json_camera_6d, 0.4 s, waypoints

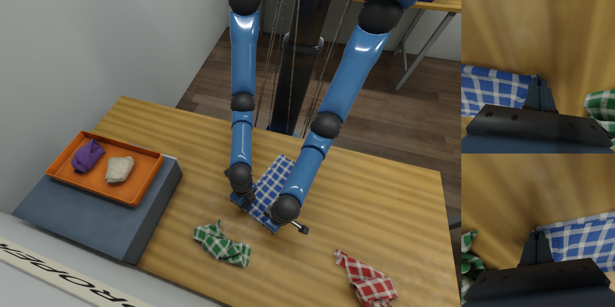R 57 201 902, 12 59 80, 66 -65 38, 7. L 153 266 855, -4 48 88, -66 65 -39, 6. Base. Camera 885, -4 -54 -84
{"right": {"position": [0.057, 0.201, 0.902], "rotation": [-0.744, -0.480, 0.464, 0.658, -0.648, 0.384], "gripper": 0.007}, "left": {"position": [0.153, 0.266, 0.855], "rotation": [0.754, 0.591, -0.287, -0.655, 0.648, -0.389], "gripper": 0.006}, "base": [0.000, 0.000, 0.000]}

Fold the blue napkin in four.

{"right": {"position": [0.059, 0.202, 0.906], "rotation": [-0.745, -0.480, 0.464, 0.657, -0.649, 0.383], "gripper": 0.004}, "left": {"position": [0.155, 0.268, 0.860], "rotation": [0.754, 0.592, -0.284, -0.655, 0.651, -0.383], "gripper": 0.003}, "base": [0.000, 0.000, 0.000]}
